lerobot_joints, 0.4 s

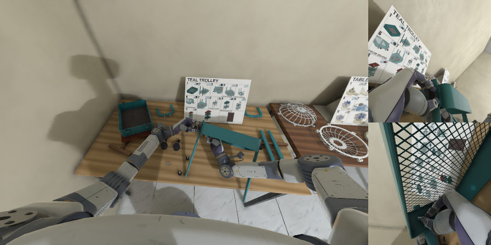R joints 53 36 -115 87 -81 -69 -95, 537 -76 134, 37 81 45, 92 -28 -26, 0, tips 15 39 124, 16 53 126, 6 45 65, -10 42 58, -22 41 53. L joints 23 11 -28 66 126 -53 -26, 552 -33 147, -30 -95 0, -93 29 -22, 14, tips 20 -31 124, 24 -60 126, 6 -60 125, -10 -43 56, -22 -42 51. Torso joints 691. Base. Head 5 49. Camera 127 6 679, 65 5 -76, 8 -100 0
{"right_j1.pos": 52.5, "right_j2.pos": 35.6, "right_j3.pos": -115.3, "right_j4.pos": 86.8, "right_j5.pos": -80.7, "right_j6.pos": -69.0, "right_j7.pos": -94.5, "right_grip.pos": 0, "right_thumb_x.pos": 14.9, "right_thumb_y.pos": 39.4, "right_thumb_z.pos": 124.1, "right_index_x.pos": 16.3, "right_index_y.pos": 53.3, "right_index_z.pos": 126.1, "right_middle_x.pos": 6.3, "right_middle_y.pos": 45.0, "right_middle_z.pos": 65.1, "right_ring_x.pos": -9.9, "right_ring_y.pos": 41.9, "right_ring_z.pos": 58.1, "right_little_x.pos": -21.9, "right_little_y.pos": 41.3, "right_little_z.pos": 52.9, "left_j1.pos": 23.1, "left_j2.pos": 11.4, "left_j3.pos": -28.0, "left_j4.pos": 65.9, "left_j5.pos": 125.9, "left_j6.pos": -53.0, "left_j7.pos": -25.7, "left_grip.pos": 15, "left_thumb_x.pos": 20.3, "left_thumb_y.pos": -30.8, "left_thumb_z.pos": 124.3, "left_index_x.pos": 23.9, "left_index_y.pos": -60.0, "left_index_z.pos": 125.9, "left_middle_x.pos": 6.2, "left_middle_y.pos": -59.7, "left_middle_z.pos": 124.7, "left_ring_x.pos": -10.0, "left_ring_y.pos": -43.3, "left_ring_z.pos": 55.8, "left_little_x.pos": -21.7, "left_little_y.pos": -41.7, "left_little_z.pos": 51.2, "t1.pos": 690.6, "forward.pos": 0.0, "left.pos": 0.0, "turn_left.pos": 0.0, "pan.pos": 4.7, "tilt.pos": 49.2}

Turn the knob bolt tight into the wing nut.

{"right_j1.pos": 52.5, "right_j2.pos": 35.7, "right_j3.pos": -115.3, "right_j4.pos": 86.9, "right_j5.pos": -80.7, "right_j6.pos": -69.0, "right_j7.pos": -94.6, "right_grip.pos": 0, "right_thumb_x.pos": 17.0, "right_thumb_y.pos": 44.4, "right_thumb_z.pos": 122.7, "right_index_x.pos": 17.4, "right_index_y.pos": 46.0, "right_index_z.pos": 123.8, "right_middle_x.pos": 6.3, "right_middle_y.pos": 45.0, "right_middle_z.pos": 65.2, "right_ring_x.pos": -10.0, "right_ring_y.pos": 41.9, "right_ring_z.pos": 58.1, "right_little_x.pos": -21.6, "right_little_y.pos": 41.3, "right_little_z.pos": 53.0, "left_j1.pos": 23.1, "left_j2.pos": 11.2, "left_j3.pos": -27.9, "left_j4.pos": 65.8, "left_j5.pos": 125.9, "left_j6.pos": -53.1, "left_j7.pos": -26.0, "left_grip.pos": 30, "left_thumb_x.pos": 16.7, "left_thumb_y.pos": -24.5, "left_thumb_z.pos": 124.4, "left_index_x.pos": 24.0, "left_index_y.pos": -68.5, "left_index_z.pos": 124.9, "left_middle_x.pos": 6.2, "left_middle_y.pos": -67.6, "left_middle_z.pos": 124.8, "left_ring_x.pos": -10.0, "left_ring_y.pos": -41.8, "left_ring_z.pos": 59.3, "left_little_x.pos": -21.2, "left_little_y.pos": -39.7, "left_little_z.pos": 53.2, "t1.pos": 690.5, "forward.pos": 0.0, "left.pos": 0.0, "turn_left.pos": 0.0, "pan.pos": 4.7, "tilt.pos": 49.2}
